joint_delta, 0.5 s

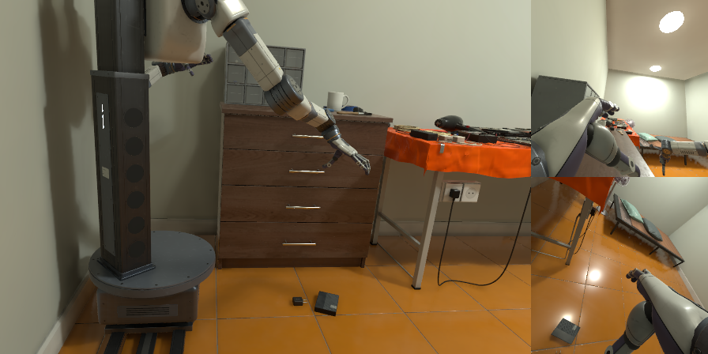R joints 26 31 -32 63 2 -70 87, 575 -440 599, 0 0 -100, 42 -91 0, 96, tips 15 -36 107, 21 129 107, 4 131 108, -13 130 105, -30 123 86. L joints -4 19 34 110 118 -82 -24, 408 275 976, 9 -95 -31, -69 16 -71, 96, tips 15 12 123, 21 -106 124, 4 -106 125, -13 -107 122, -28 -104 102. Torso joints 645. Base. Camera -658 -1102 921, 73 64 -26, 67 -74 7

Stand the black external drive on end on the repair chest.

R499502501505501496499500t499500500i500501501m500500500r500501499l499503497 L501501501503500501504500 T479 B500500500
